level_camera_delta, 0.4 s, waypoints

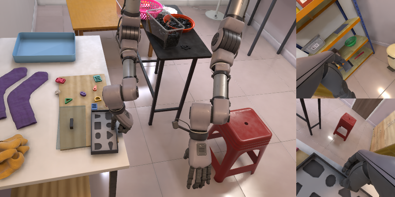R -32 889 715, -37 93 -7, 91 37 17, 17, tips 15 30 124, 22 62 125, 5 62 125, -11 40 65, -27 38 59. L 247 812 481, 0 100 0, -8 0 100, 96, tips 15 12 123, 26 -105 124, 5 -106 125, -16 -106 122, -40 -102 103. Base. Camera 916, 8 69 72, 99 -12 0

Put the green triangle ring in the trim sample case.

R500489500500500500512t501493500i501508500m500509500r500500501l500500501 L500500500 B500500500
